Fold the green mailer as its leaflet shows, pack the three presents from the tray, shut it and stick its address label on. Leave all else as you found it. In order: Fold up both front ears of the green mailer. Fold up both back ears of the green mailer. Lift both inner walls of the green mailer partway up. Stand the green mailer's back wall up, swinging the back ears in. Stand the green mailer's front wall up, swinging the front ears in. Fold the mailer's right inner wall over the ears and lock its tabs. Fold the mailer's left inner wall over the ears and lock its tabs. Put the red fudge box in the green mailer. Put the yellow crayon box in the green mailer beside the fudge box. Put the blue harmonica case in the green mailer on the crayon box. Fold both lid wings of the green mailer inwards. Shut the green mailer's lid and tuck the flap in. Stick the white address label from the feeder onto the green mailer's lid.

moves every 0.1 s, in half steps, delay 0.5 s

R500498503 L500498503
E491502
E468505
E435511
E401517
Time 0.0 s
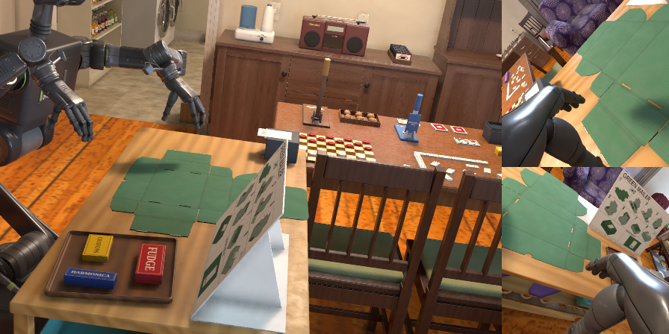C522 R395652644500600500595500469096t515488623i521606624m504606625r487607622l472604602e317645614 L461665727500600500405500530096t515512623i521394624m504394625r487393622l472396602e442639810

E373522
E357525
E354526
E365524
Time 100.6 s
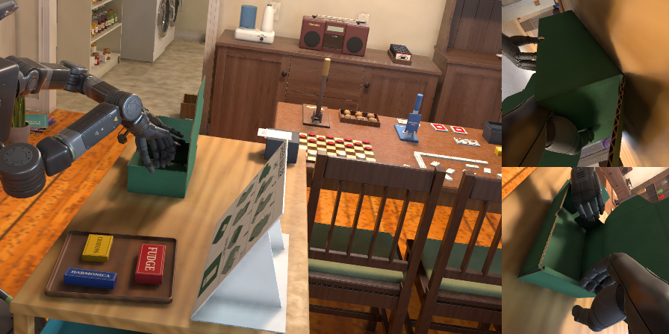C522 R453671646530595491532499595030t515524624i522569626m504569626r488570621l473572609e389650568 L462681709593537500499503600000t513462624i520450625m503449623r488451622l472450610e359655782

R500538496
Ri503509502
Ri503510503
R500532496
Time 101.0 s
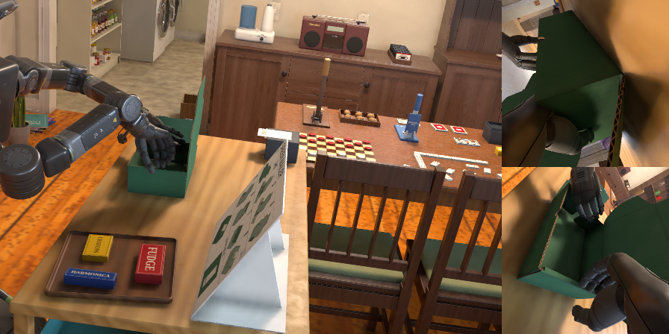C522 R453671647531595492532497595029t515524624i521567624m504569626r488570621l473572609e389651568 L462681709593536500499503600000t513462624i520450625m503449623r488451622l472450610e359655782

R500522498i503511503
R500520498i504511503
hold
Ri503511502
hold
Ri503511501 Lt505480492i500510496m501506497r500501500
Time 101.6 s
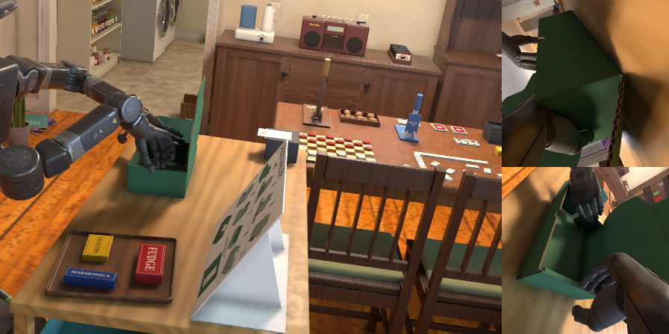C522 R453671646531595493532497595029t515524624i520567625m504569626r488570621l473572609e389651568 L462681709593536500499503600000t513462624i520450625m503449623r488451622l472450610e359655782

Lt502491497i500505498m500503499
Ri503512501 L502514504t500501500i499500500m500499500r500499500
L502512502i499499500l500499500
L500510502500500498500t500501500i500498500m500498500r500497500l500498500
L500508502t500501500i500497500m500497500r500497500l500497500
Ri502512502 L500504500500498498500t500503500i500496500m500496500r500495500l500495500
L486486501t501509499i500488500m500490501r500487500l500485500
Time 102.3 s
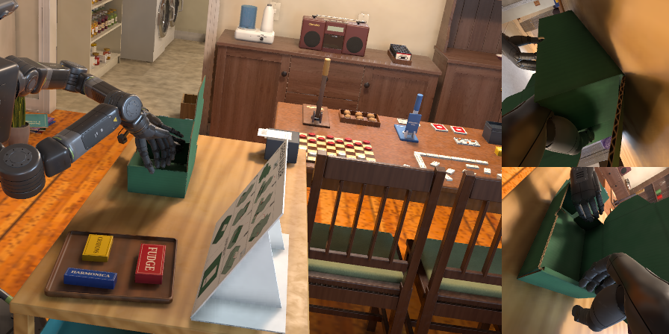C522 R453671646531595492532498595030t515524624i521569625m504569626r488570621l473572609e389651568 L462681709593536500499503600000t513463624i521449625m503449624r487452622l472450610e359655782

L470462502t502516499i500486500m500487501r500483500l501484500
L468442506500500504500t502512499i500486500m500487501r500488500l500484500
Ri502513503 L476436508501500514500t501505500r500491500l500490499
L487438511500500524500m501496501r500495500
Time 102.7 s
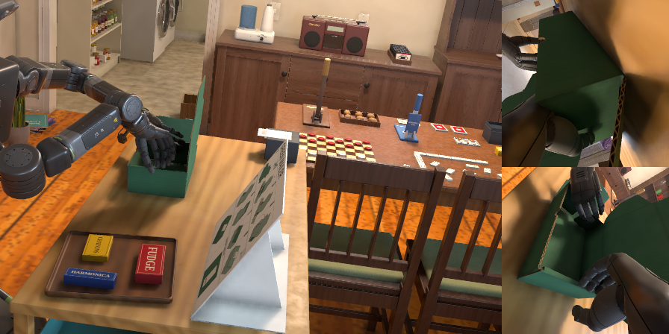C522 R453671646530595492532498595030t515524624i521568625m504569626r488570621l473572609e389651568 L462681709593537500499503600004t513465625i521447625m503446623r487449622l472448610e359655782

Ri502514502 L491444515500500532500
Ri502514502 L485454517499500538500
L473464518499500540500m500499500
Ri502515502 L461470519499502540500
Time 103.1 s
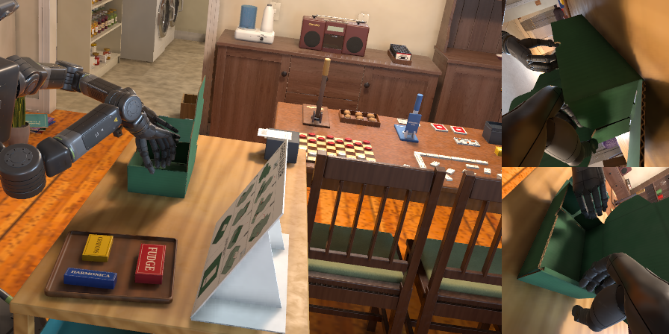C522 R453671646530595492532498595030t515524624i521568625m504569626r488570621l473572609e389651568 L457673710592539500498503600033t514479624i521431625m503432625r487433622l473430610e355652784

L459474517499502538500
L471482512500500528500
hold
L500498500
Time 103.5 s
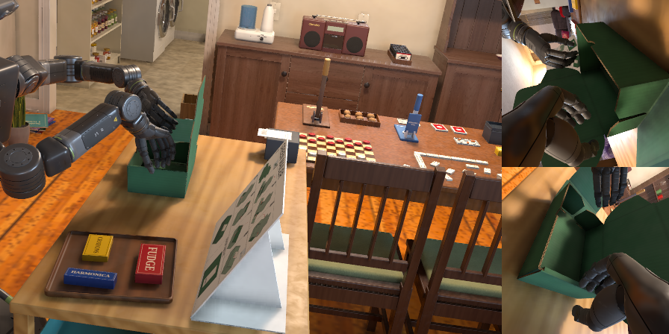C522 R453671646530595492532498595030t515524624i521568625m504569626r488570621l473572609e389650568 L453663713580560500498503600034t515478624i521429625m504429625r487428622l472426609e357648784

Ri503516501 L502500498
hold
hold
hold
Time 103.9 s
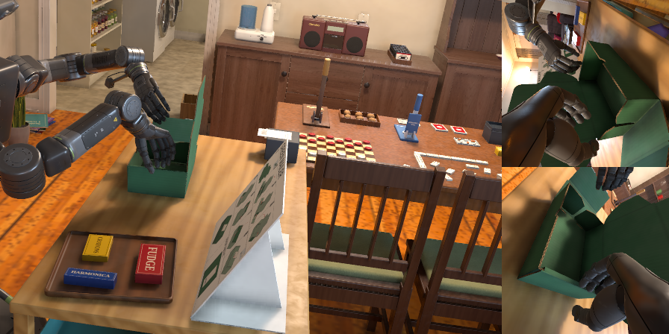C522 R453671646530595492532498595030t515524624i521568626m504569626r488570621l473572609e389650568 L445659716565576499498503600034t515478624i521429625m504428625r487428622l472426609e358647784

L502504500
hold
Ri502516502
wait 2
R500516502
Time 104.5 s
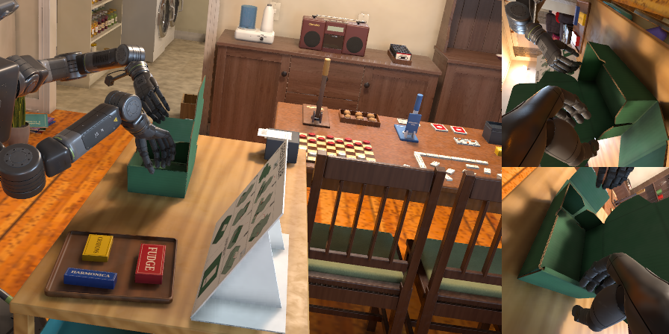C522 R453671646530595492532498595030t515524624i521569625m504569626r488570621l473572609e389651568 L445659716565576499497503600034t515478624i521429625m504428625r487428622l472426609e358646784

R500510502
R500504500i502513502
R498488498i499491499
R496488498i498486499m500502500 L496496496500500500500
hold
R496506498500502500500i499494499
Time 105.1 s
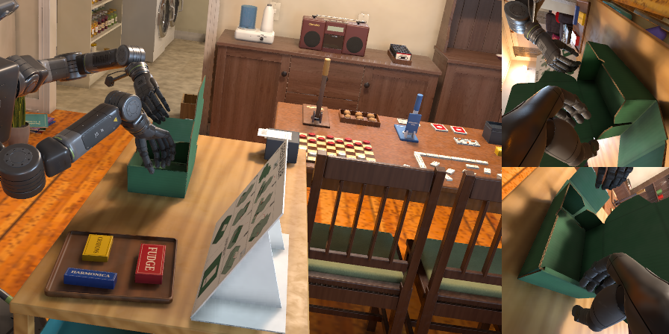C522 R453672646529595491532499595035t515524624i522579627m504569625r488570621l473572609e389651569 L446660716565576499497503600034t515478624i521429625m504428625r487428622l472426609e358647784

R498518498
R498524498
R498528498
R498528496
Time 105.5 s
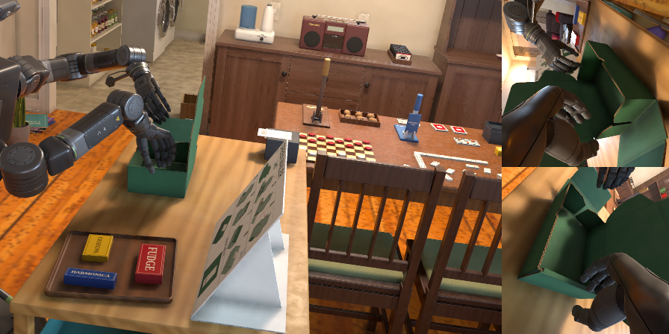C522 R453671647529595490532500595032t515524624i521573626m504569625r488570621l473572609e390650569 L446660716565576499497503600034t515478624i521429625m504428625r487428622l472426609e358646784

hold
Ri501499500m501503503
Rm501503504
R498520494m501504504
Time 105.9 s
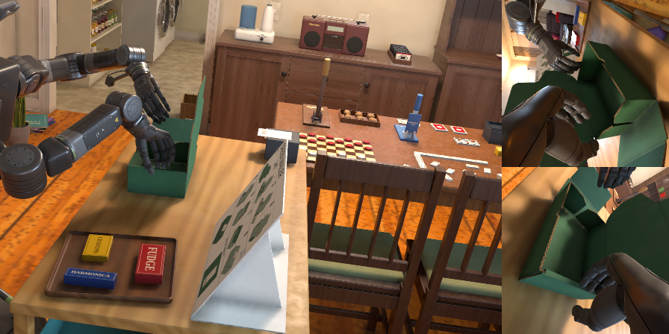C522 R453672647530595491533499595030t515524624i520569625m504569625r488570621l473572609e389651569 L446660716565576499497503600034t515478624i521429625m504428625r487428622l472426609e358646784

R498514494m501504505
R498508494m501505505
R498508494i499498500m501506505
R498510494m501507504
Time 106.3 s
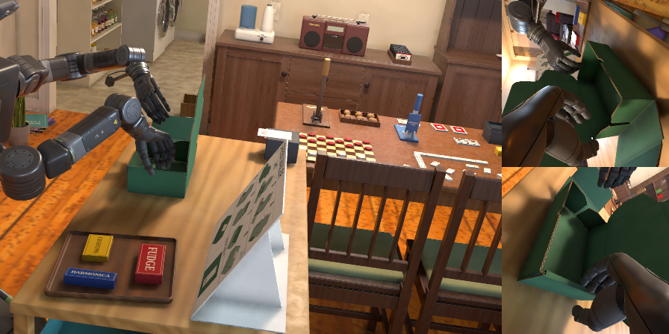C522 R453673647531595491533498594030t515524624i521570625m503567622r488570621l473572609e389652569 L446660716565576499497503600034t515478624i521429625m504428625r487428622l472426609e358646784

Rm501506504
Rm501506504
R498512494m501506503
R498506494i500497500
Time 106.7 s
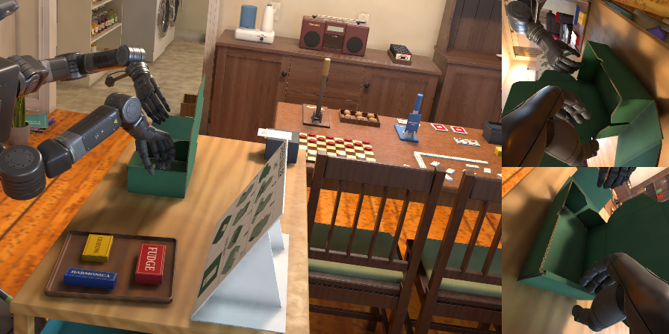C522 R453673647530595491533499594030t515524624i522570625m504567624r488570621l473572609e389651569 L446660716565576499497503600034t515478624i521429625m504428625r487428622l472426609e358646784

R498500494m501506502
R498494494i500496499
R498490494m500505501
R498490494m499502500
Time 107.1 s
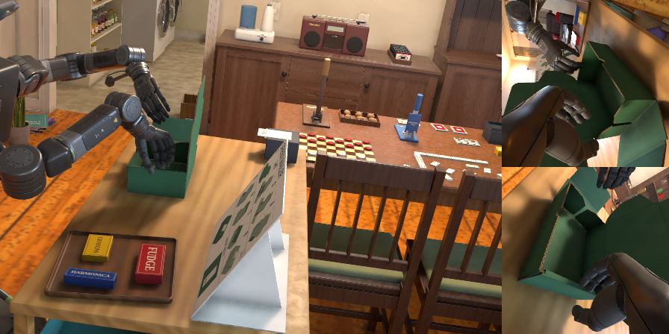C522 R453672647530595491533499594030t515524624i521570626m504568626r488570621l473572609e389651569 L446660716565576499497503600034t515478624i521429625m504428625r487428622l472426609e358646784

Rm499496498
R498496496i500501500
Ri500502500m500496498
hold
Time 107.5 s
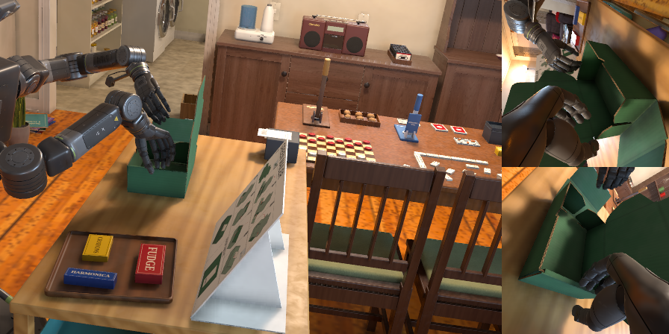C522 R453671646529595490533500594032t515524624i521568625m505574628r488570621l473572609e389650569 L446660716564576499497503600034t515478624i521429625m504428625r487428622l472426609e358646784

hold
hold
hold
R496496498
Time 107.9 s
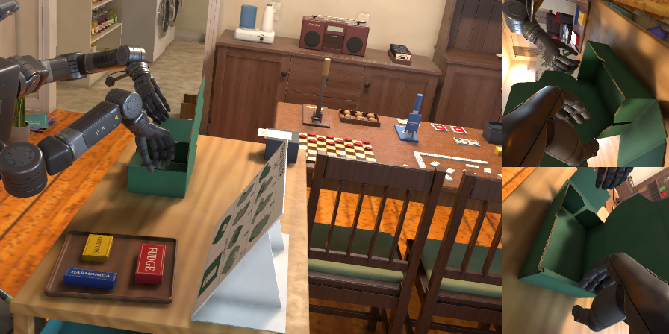C522 R453670646529595490533500594030t515524624i521568625m504570626r488570621l473572609e389650569 L446660716565576499497503600034t515478624i521429625m504428625r487428622l472426609e358646784

R494496498
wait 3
R498506498
R498514498e498502496
R498518498
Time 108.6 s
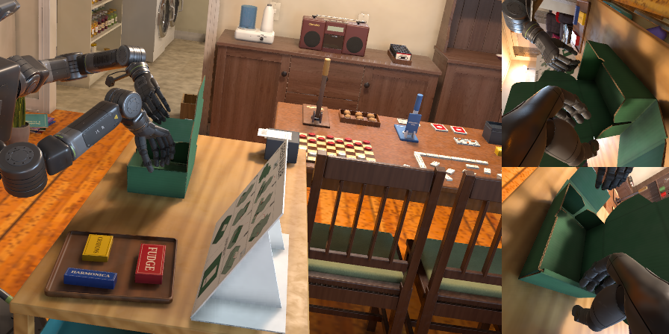C522 R452670646529595490533500594030t515524624i521569625m504570625r488570621l473572609e389650568 L446660716564576499497503600034t515478624i521429625m504428625r487428622l472426609e358646784

R498522496
R498530496i501502501
R498536494
Ri502504502
R499536492i502505503
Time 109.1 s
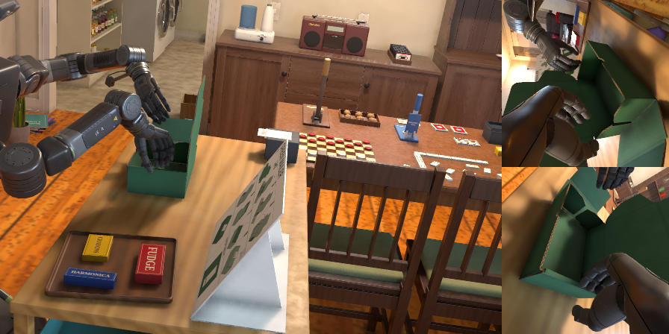C522 R452671646529595490533500594030t515524624i521568625m504570625r488570621l473572609e389650568 L446660716565576499497503600034t515478624i521429625m504428625r487428622l472426609e358646784

hold
Ri503506503
R499534492i503507503
R499524492i503508503
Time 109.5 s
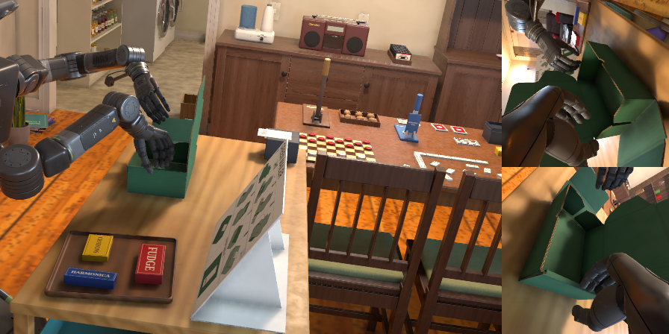C522 R452672646531595492533497594029t515524624i519566624m504570625r488570621l473572609e389651567 L445660716565576499497503600034t515478624i521429625m504428625r487428622l472426609e358646784

R500514494i504508503
R500514496i504508502
hold
R498516496
Ri502507501
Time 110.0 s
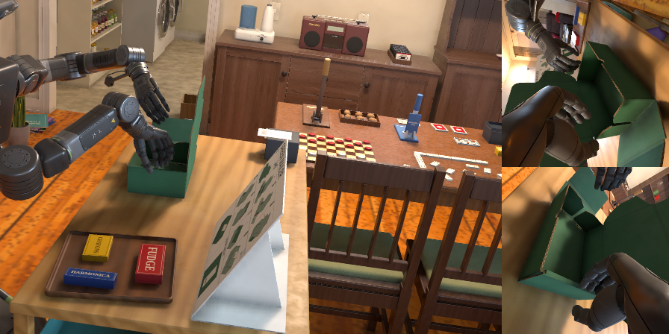C522 R452671646531595493533497594029t515524624i520567625m504570625r488570621l473572609e389651567 L445660716565576499497503600034t515478624i521429625m504428625r487428622l472426609e358646784

L498498500498498500500t500503500i500496500m500497500r500496500l500497500
R498516498i502507500 L497494508488492507500t500506500i500494500m500494500r500494500l500494500
L495490516477486512500m500495500
Ri501507500 L496488522469482514500
Ri501506501 L496490524467480514500
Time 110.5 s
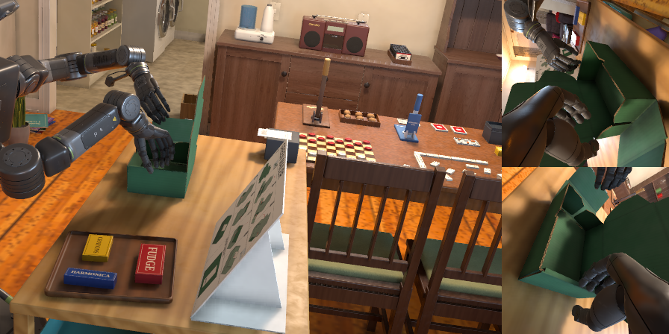C522 R452671646530595491533498594030t515524624i522569626m504570625r488570621l473572609e389650567 L446660716565576499497503600034t515478624i521429625m504428625r487428622l472426609e358646784

L494490525469480514500
L494490525469482514500
Ri501506502 L494488523469482514500
L494490523469480514500
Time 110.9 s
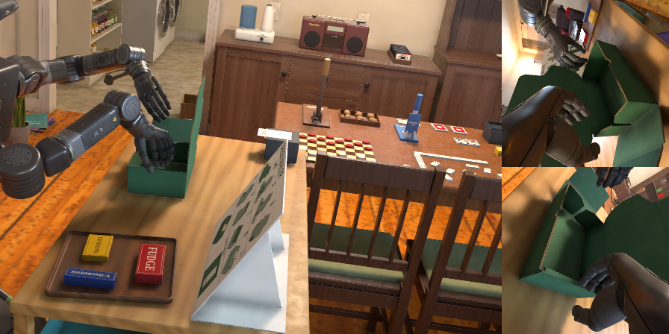C522 R452671646530595491533498594031t515524624i522570625m504570625r488570621l473572609e389650567 L445659718560579495490514598045t514483624i521424625m504423625r487423622l472421609e356649784

L494490525469480514500
L494490525469482514500
L494490525469482516500
L494492525469480516500
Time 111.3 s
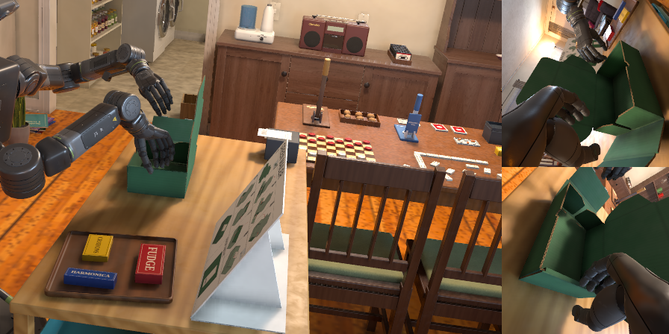C522 R452671646530595491533499594031t515524624i521570625m504570625r488570621l473572609e389650567 L443657724553583482472537589046t514484624i521423625m504423625r487423622l472420609e351659783

L494494523469480514500e475520494
L494498523469480514500
L492502523469482514500
L490504523469482514500
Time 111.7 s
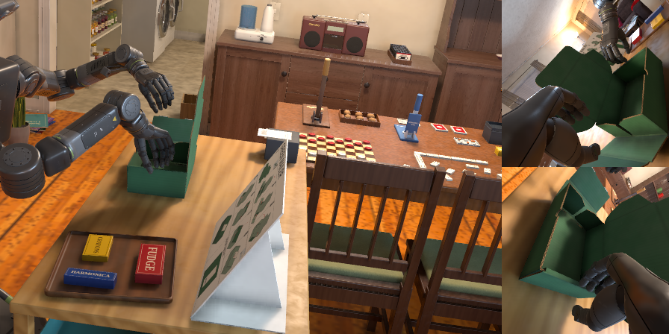C522 R452671646530595491533499594031t515524624i521569625m504570625r488570621l473572609e389650567 L442655729547583470456551574046t514484624i521423625m504423625r487423622l472420609e347665781

Ri501506501 L487508521469480514500
L485512521469480516500
L485516521471480516500
L485516519471482514500
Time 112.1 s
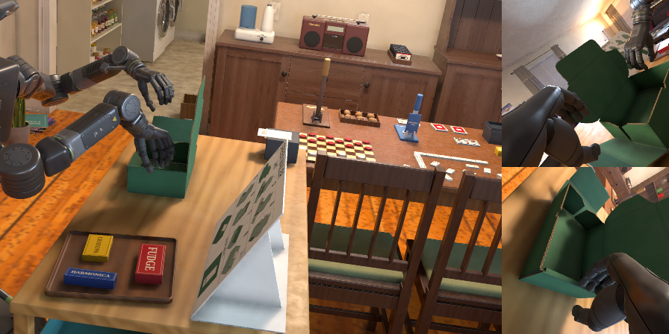C522 R452671646530595491533499594031t515524624i521569625m504570625r488570621l473572609e389650567 L440655733543580458441561554046t514484624i521423625m504423625r487423622l472420609e342670779

L485516519469482514500
Ri501506502 L485516519469480514500e459518483
L485518519469480514500e457514483
L483518519469482514500
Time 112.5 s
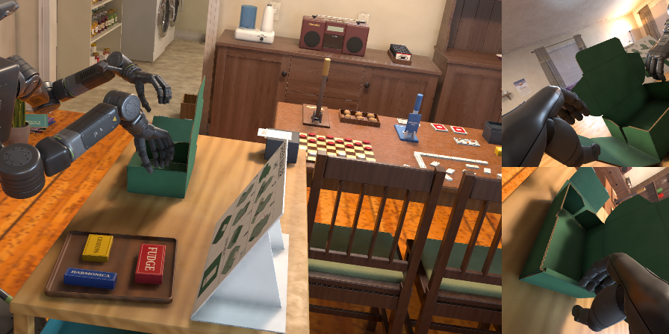C522 R452671646530595491533499594031t515524624i521569625m504570625r488570621l473572609e389650567 L437657738542573446428563530046t514484624i521423625m504423625r487423622l472420609e335676776

L485522519469482514500
L487528519473482514500
Ri501506501 L487552517481488509500
L491572515488492505500
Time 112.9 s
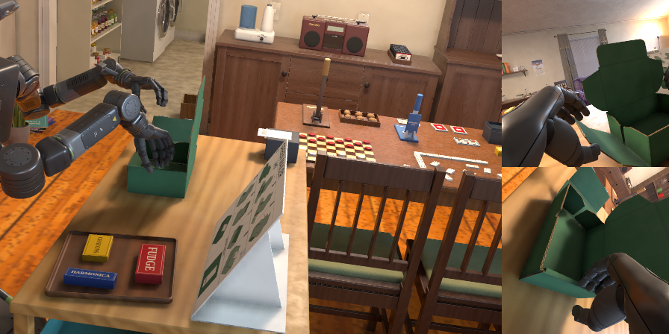C522 R452671646530595491533499594030t515524624i521569626m504570625r488570621l473572609e389650567 L434661742543565437420559506046t514484624i521423625m504423625r487423622l472420609e327681773

L503584510
Ri502506500 L516580501
L539556487
L558528474500500502500e543500515
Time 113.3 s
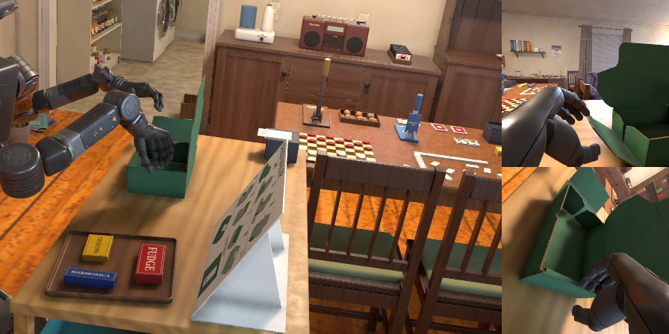C522 R452671646530595491533499594031t515524624i521569626m504570625r488570621l473572609e389650567 L431667746545556430415551485046t514484624i521423625m504423625r487423622l472420609e319685768

L568508469e552488526
L564500467e552488522
L547496460502500498500e541494513
Ri501506502 L531496452504502496500e527498506
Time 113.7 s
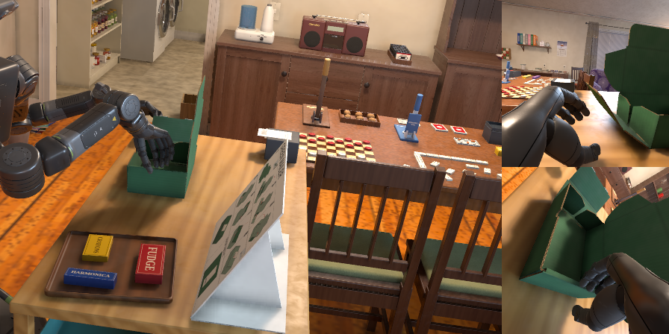C522 R452671646530595491533499594031t515524624i521569625m504570625r488570621l473572609e389650568 L433682747546554430415550483046t514484624i521423625m504423625r487423622l472420609e318691762

L516492447505504492500e518502501
L512484443509508487500
L508482445513510483500
L508476447517514479500
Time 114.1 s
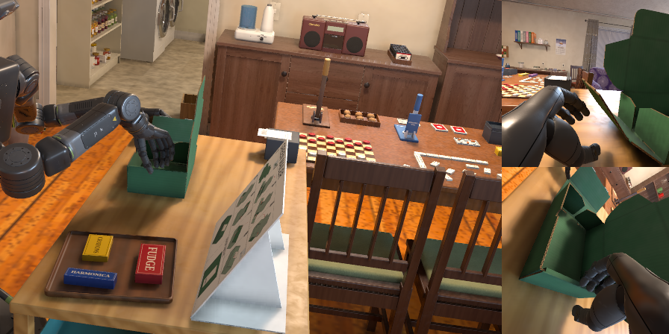C522 R452671646530595491533499594031t515524624i521569625m504570625r488570621l473572609e389650568 L447684739545554429415550483046t514484624i521423625m504423625r487423622l472420609e330690766

L507478453519518479500i501499500
L507478457520522476500
L505482464522524476500
L504484468522524478500
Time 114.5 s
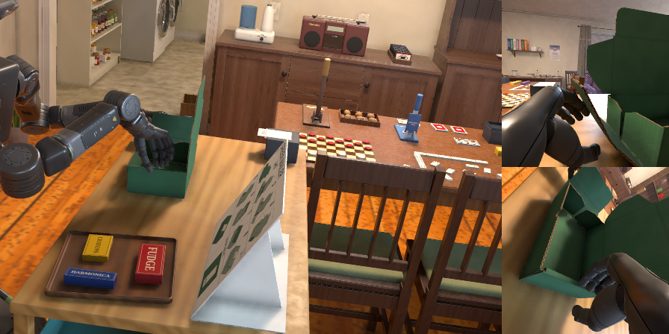C522 R452671646530595491533499594031t515524624i521569625m504570625r488570621l473572609e389650568 L450682729546555430419557491046t514484624i520423625m504423625r487423622l472420609e334691766

L504484470524524478500
L504486472526522478500
L502490474526518478500
L498494472529516480500i501498501
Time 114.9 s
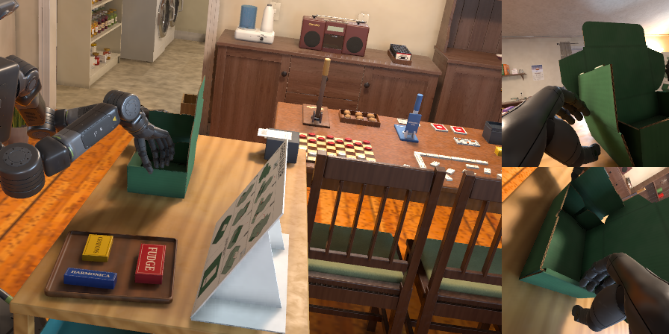C522 R452671646530595491533499594031t515524624i521569625m504570625r488570621l473572609e389650568 L451678720546557432429570511046t514484624i521423625m504423625r487423622l472420609e341694763

L498496472531514480500
L498496476530512478500
L500500478530510478500
L500502478533510482500e515480515
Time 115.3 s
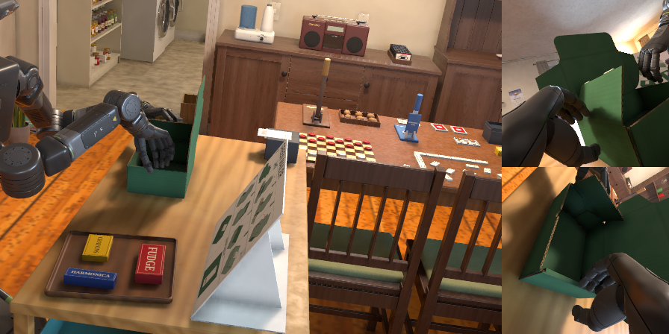C522 R452671646530595491533499594030t515524624i521568625m504570625r488570621l473572609e389650568 L452675715545562436444576534046t514484624i520424625m504423625r487423622l472420609e348694763

L505502480535510485500i501502500e518468525
L507502481537508489500
L511502483540506495500i501502500
L513504483540506499500i501502500
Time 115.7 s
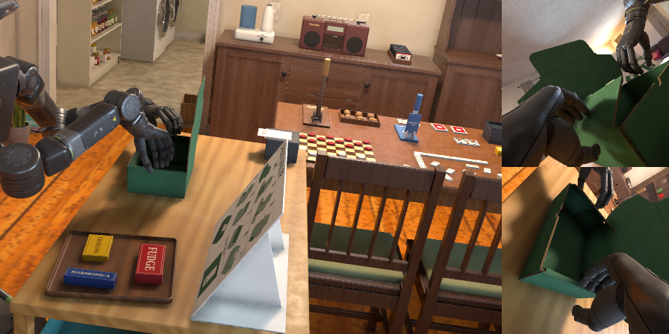C522 R452671646530595491533499594031t515524624i521569625m504570625r488570621l473572609e389650567 L452674711551567445460574554047t514484624i521421626m504423625r487423622l472420609e352693763

L513506485538508501500
L513506487536508501500t501499501i500502500
L509504491524504500500
Lt501498500i500502499
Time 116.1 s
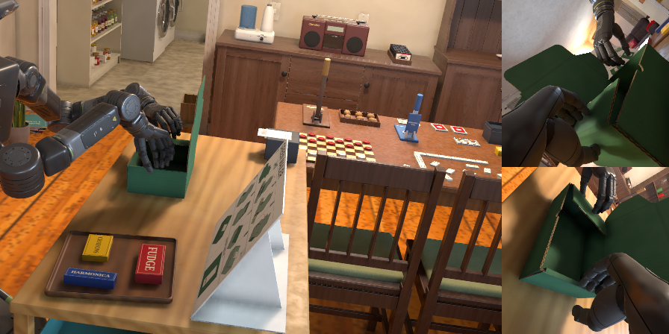C522 R452671646530595491533499594031t515524624i521569625m504570625r488570621l473572609e389650567 L453675709554573458469563571047t514484624i521422626m504423625r487423622l472420609e355687767

Lt501497500
hold
Lt501497500i499503500
Ri502507501 L502500498502502500500
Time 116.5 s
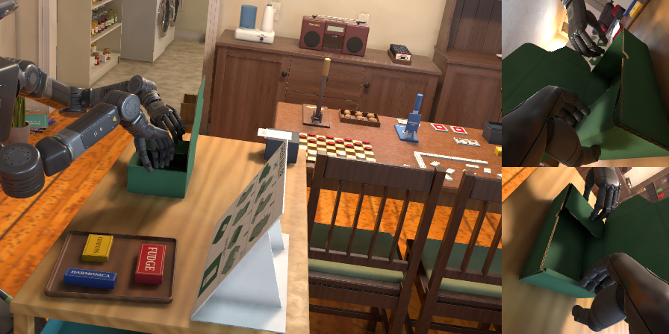C522 R452671646530595491533499594031t515524624i521569625m504570625r488570621l473572609e389650568 L456676707552583477473541587048t515485625i522422626m504423625r487423622l472420609e364673774

L506504496514504499500
L510508493526508498500t501496499
L512510493532510500500
L512512495532512500500
L510514495532512500500
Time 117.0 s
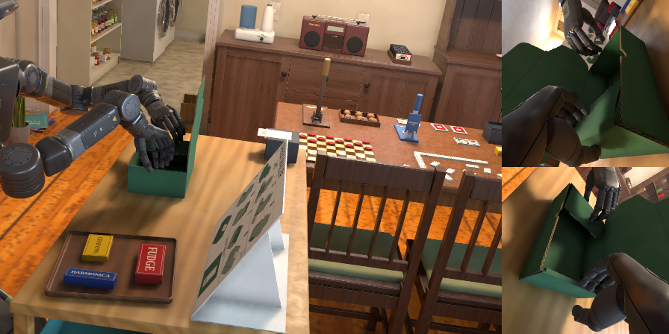C522 R452671646530595491533499594031t515524624i521569625m504570625r488570621l473572609e389650568 L456676707552583478473540587048t515485625i521422625m504423625r487423622l472420609e364673774

Ri501506501 L508516497530514502500i500501500
L508520499530514502500
L506522502530516502500
R498514498 L502522502530518502500t500501500i500500501
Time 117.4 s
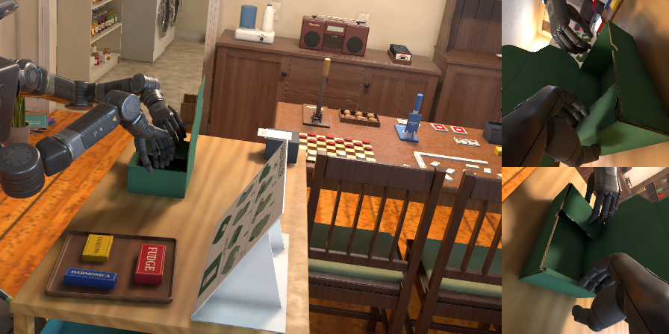C522 R452671646530595491533499594031t515524624i521570625m504570625r488570621l473572609e389650568 L458678707551585490479524595045t515483624i521424625m504423625r487423622l472420609e371666774

L500520504526518502500
Lt499502501
Ri501506502 L498504500i501501500
L498500500502500500500i501501499
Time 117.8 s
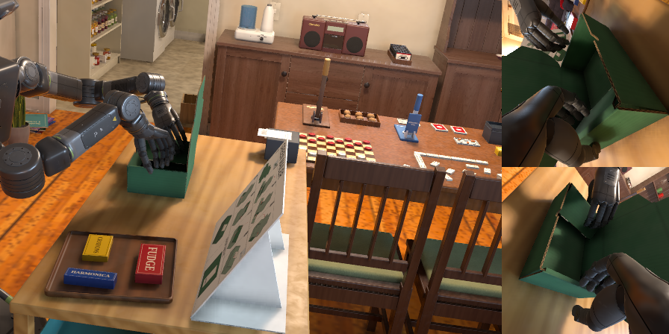C522 R452671646530595491533499594031t515524624i521570625m504570625r488570621l473572609e389650568 L460681707550586502487505599044t516482624i521424625m504423625r487423622l472420609e376665772

hold
hold
Lt500496500i500501500m500503500r500504500l500505500
L498498502t500494500i500501500m500505500r500506500l500506500
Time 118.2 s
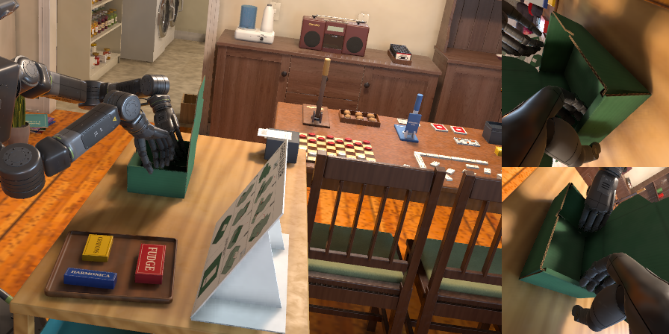C522 R452671646530595491533499594031t515524624i521570625m504570625r488570621l473572609e389650568 L460685708550586511498489599046t515483624i521423626m504423625r487423622l472420609e381665770

Li500501500m500505500l500506500
L500500504t500495500i500501500m500505500r500506500l500506500
Lt500495500i500501500m500500499r500506500l500506500
L500500504502500500500t500495500r500506500l500505500
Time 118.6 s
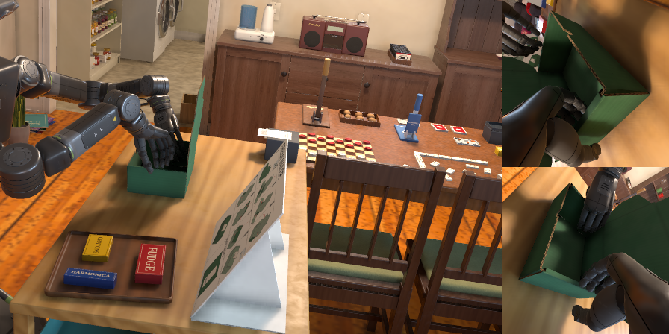C522 R452671646530595491533498594030t515524624i521569626m504570625r488570621l473572609e389650568 L460686708550586511498488599045t515483625i521422625m504423625r487423622l472421609e381665769

L498498504t500495500r500506500l500505500
Ri501507501 Lt500494499i500501500r500506500l500505500
L498498502t500494500i500501500m500499501r500501499l500505500
L500498504t500498500l500505500
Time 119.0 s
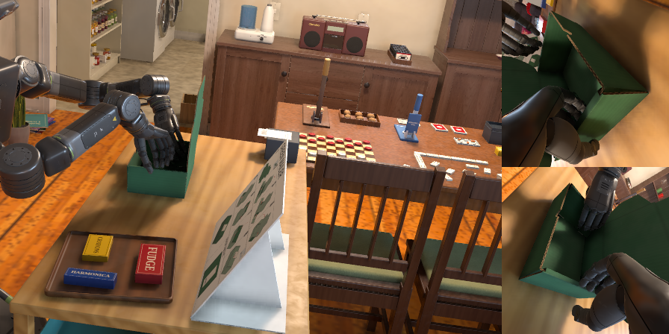C522 R452671646530595491533498594030t515524624i521569626m504570625r488570621l473572609e389650568 L460686709550586511498488599037t515476625i521422625m504427626r487431622l472430609e381665770

L500498504t501489497i500507500m500502500r500494499l500490500
Ri501507501 Lt502478492i500514498m500507498r501496499
L498498502t503470486i499519496m500510497r500496500
L498498500t503476489i499514497m500506498r500499500
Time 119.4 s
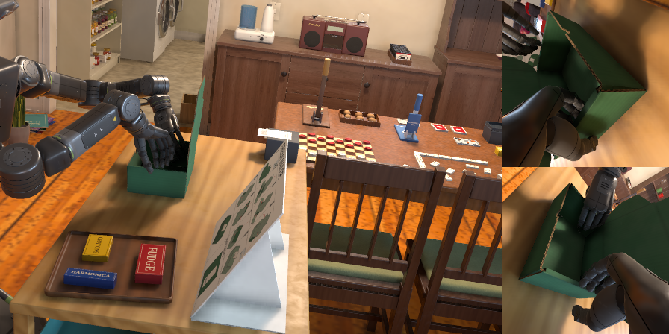C522 R452671646530595491533498594030t515524624i521569626m504570625r488570621l473572609e389650568 L460686709550586512499487599033t515471625i521421625m504426625r487434623l472436609e380665770

L498496498498500500500t503475489i499515497m500508499r500504499l501502500
L498496500496500500500t502478491i500513497m500507498
L498498502492500501500t503476489i500515497m500508498
L498498504488500499500t502483493i500511498m500506498
